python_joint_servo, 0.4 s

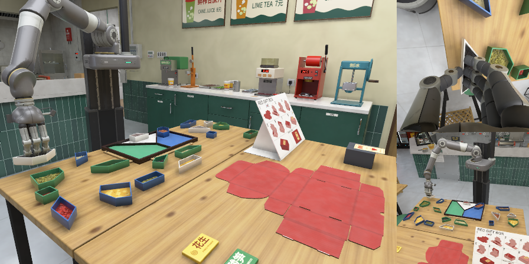R joints 54 67 11 84 -12 30 -67, 521 -423 88, 15 3 -99, 96 24 16, 0, tips 0 -11 175, 30 10 178, 0 9 178, -30 9 178. Torso joints 977. Base. Camera 1636 -419 448, -79 54 -28, 56 83 2
arm.servo_j([0.936, 1.171, 0.191, 1.458, -0.218, 0.515, -1.171])
arm.gripper.move(0.000)
arm.move_thumb(0.000, -0.011, 0.175)
arm.move_index(0.030, 0.010, 0.178)
arm.move_middle(0.000, 0.009, 0.178)
arm.move_ring(-0.030, 0.009, 0.178)
torso.move(0.977)
base.move(0.000, 0.000, 0.000)

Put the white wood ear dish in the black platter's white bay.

arm.servo_j([0.905, 1.069, 0.190, 1.690, -0.180, 0.371, -1.087])
arm.move_thumb(0.000, 0.004, 0.168)
arm.move_index(0.030, 0.001, 0.174)
arm.move_middle(0.000, -0.001, 0.174)
arm.move_ring(-0.030, 0.000, 0.174)
